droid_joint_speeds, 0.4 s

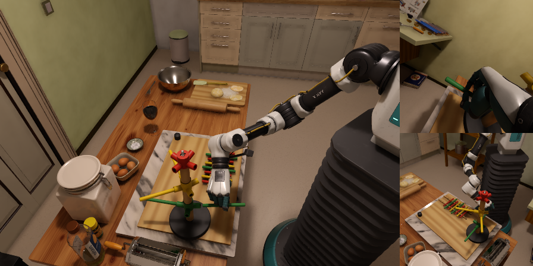R joints 5 31 97 76 -65 -44, 464 -249 892, 11 35 -93, 69 65 33, 1, tips 18 35 106, 18 57 108, 7 45 62, -10 43 56, -22 42 51. Torso joints 432. Base. Camera 802 108 1712, -40 -61 -69, -82 58 -3

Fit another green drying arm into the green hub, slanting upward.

[0.05, 0.00, -0.07, 0.03, -0.03, -0.05, 1.00, 0.000, 0.000, 0.000, 0.000, 0.000, 0.000, 0.000, 0.000, 0.000, 0.000, 0.000, 0.000, 0.000, 0.000, 0.000, 0.000, 0.000, 0.000, 0.000]
